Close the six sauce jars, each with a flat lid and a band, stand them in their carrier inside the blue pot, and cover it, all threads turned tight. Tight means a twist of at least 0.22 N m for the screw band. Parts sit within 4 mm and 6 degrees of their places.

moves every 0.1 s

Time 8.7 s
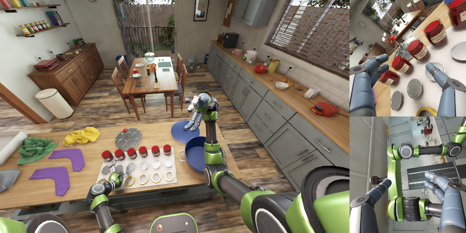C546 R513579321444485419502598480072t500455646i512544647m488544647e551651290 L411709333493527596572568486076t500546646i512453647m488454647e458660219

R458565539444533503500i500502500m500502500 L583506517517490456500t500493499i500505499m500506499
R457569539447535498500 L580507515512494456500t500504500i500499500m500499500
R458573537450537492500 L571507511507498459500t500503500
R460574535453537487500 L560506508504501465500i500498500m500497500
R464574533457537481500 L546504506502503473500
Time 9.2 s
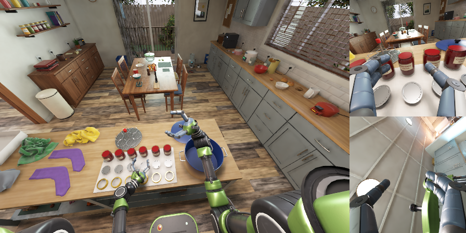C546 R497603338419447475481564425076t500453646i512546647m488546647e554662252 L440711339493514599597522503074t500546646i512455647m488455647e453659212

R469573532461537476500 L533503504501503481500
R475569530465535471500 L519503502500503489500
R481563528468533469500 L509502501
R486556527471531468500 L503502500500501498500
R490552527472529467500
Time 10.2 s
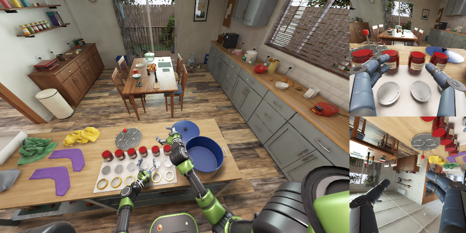C546 R481663365440549563438521424076t500453646i512546647m488546647e553662249 L451712341499513599600500501075t500547646i512454647m488454647e450660214

R492589500462516473500
R497589491462514475500
R502588483463512477500
R509584475464511479500
R513579470466511480500
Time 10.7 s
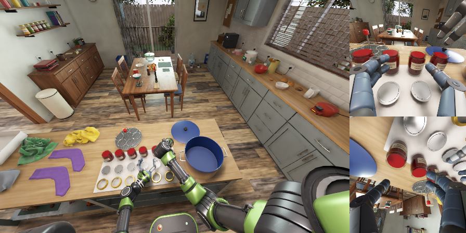C546 R481701361476591533429506430076t500453646i512546647m488546647e539659265 L451712341499514599600500501075t500547646i512454647m488454647e451660214

R517568468471510482500
R517555470476508485500
R515539475482506489500
R511526482487504493500
R507515489492502496500
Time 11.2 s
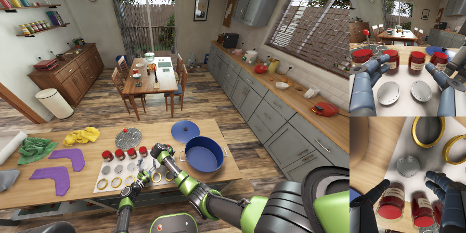C546 R487723349497600503422500437076t500453646i512546647m488546647e532655273 L451712341499514599600500501075t500547646i512454647m488454647e451660213

R504508495
R502504498
hold
hold
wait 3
R501499498
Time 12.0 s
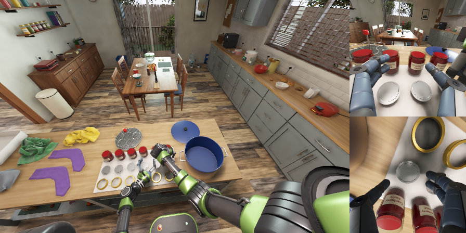C546 R488726348499600499422499438076t500453646i512546647m488546647e531655274 L451712341500513599600500500075t500547646i512454647m488454647e451660214

R501498498 L501498498
hold
hold
L501499499
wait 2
R501510499
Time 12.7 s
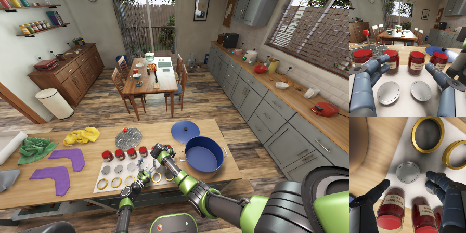C546 R488725348499600499422499438076t500453646i512546647m488546647e532655273 L451712340500513599600500500075t500547646i512454647m488454647e451660213

R501520499
R501527499501501499500
R500526500
R500518500501500500500
R500510499
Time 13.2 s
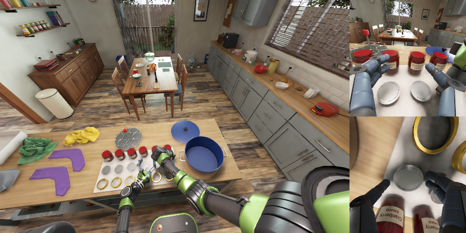C546 R488735348500600500421500438076t500453646i512546647m488546647e530654275 L451712340499514599600500501075t500547646i512454647m488454647e451660213

hold
hold
hold
Rt500504500i500496500m500496500
Rt500505500i500495500m500495500
Ri500495500m500495500
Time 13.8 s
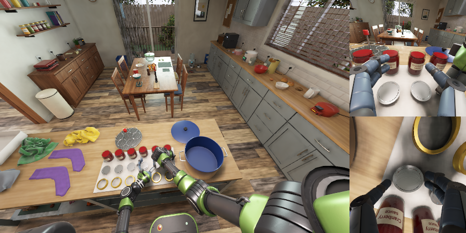C546 R488735348499600500421500438069t500456646i512543647m488543647e530654275 L451712340500513599600500500075t500547646i512454647m488454647e451660213

Rt500505500i500495500m500495500
Rt500501500i500499500m500499500
Rt500504500i500497500m500497500
Ri500497500m500497500
hold
Rt500503500
Rt500504500i500497500m500498500
hold
Ri500496500m500497500
Rt500503499
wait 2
R501493499
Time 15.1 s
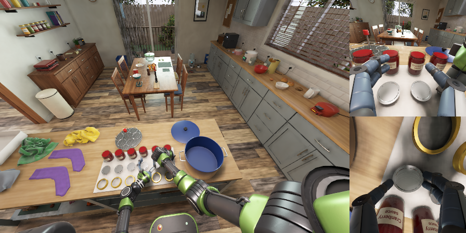C546 R488735348499600500421500438060t500461645i512539647m488538647e530654275 L451712340500513599600500500075t500547646i512454647m488454647e451660213

R501485499
R501473500
R501463500
R501453500
R501447501
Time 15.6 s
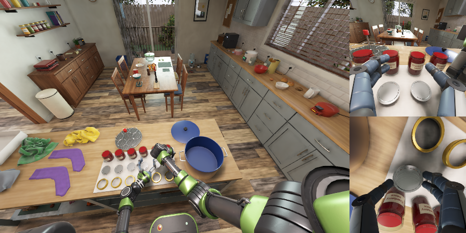C546 R488722348499600500421500438060t500461645i512539647m488538647e532655273 L451712340500513599600500500075t500547646i512454647m488454647e451660213

R503445508499500500500
R507450517
R510466528
R512484533
R512500528
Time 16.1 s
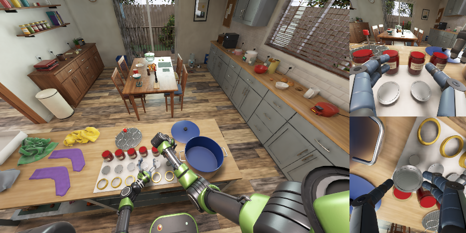C546 R491707357499600499421499438060t500461645i512539647m488538647e531653278 L451712341500513599600500500075t500547646i512454647m488454647e451660213

R509509518
R505510509
R502508504
R500504502
R500503501
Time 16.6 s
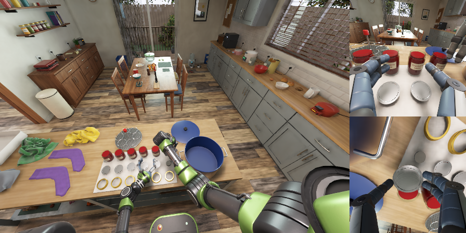C546 R493711361499600499421499438060t500461645i512539647m488538647e530652281 L451712340500513599600500500075t500547646i512454647m488454647e451660213

hold
hold
hold
R500499499
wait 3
R494499509
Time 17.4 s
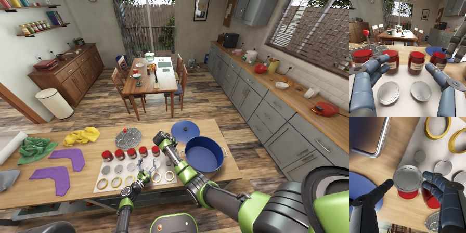C546 R492711361499600499421499438060t500461645i512539647m488538647e530652281 L451712340500513599600500500075t500547646i512454647m488454647e451660213

R488499518
R482499527
R482500527
R486502520
R493504510
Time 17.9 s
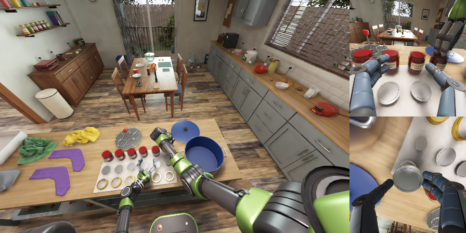C546 R486712370500600499421499438060t500461645i512539647m488538647e523645290 L451712340499514599600500501075t500547646i512454647m488454647e451660213

R498505502
R501504499
R501503499
R501503499
hold
